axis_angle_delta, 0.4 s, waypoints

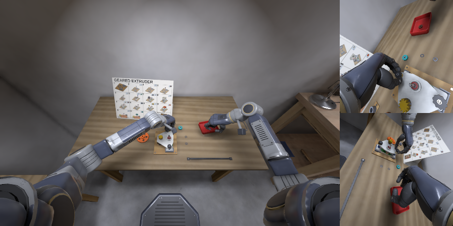R 481 -252 127, 0 0 -100, 34 94 0, 10, tips 17 29 107, 18 65 108, 6 43 74, -10 40 66, -21 39 60. L 527 1 78, 0 0 -100, -82 57 0, 17, tips 15 -28 124, 24 -60 126, 6 -61 125, -10 -43 56, -22 -42 51. Base. Head 0 50. Camera 111 -1 732, 64 0 -77, 0 -100 0

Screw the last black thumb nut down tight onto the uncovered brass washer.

right position: -0.1 0.0 0.0; rotation: 0.40 -0.13 0.91 0.8; thumb: 0.0 0.0 0.0; index: 0.0 0.1 0.0; middle: 0.0 0.0 -0.1; ring: 0.0 0.0 0.0; little: 0.1 0.0 0.0
left position: 0.0 0.0 -0.6; rotation: -0.21 -0.43 -0.88 0.6; gripper: 0.3; thumb: 0.2 -0.9 -0.2; index: -0.1 0.6 -0.2; middle: 0.0 0.3 -0.1; ring: 0.0 0.1 0.1; little: 0.0 0.0 0.0
base: 0.0 0.0 0.0
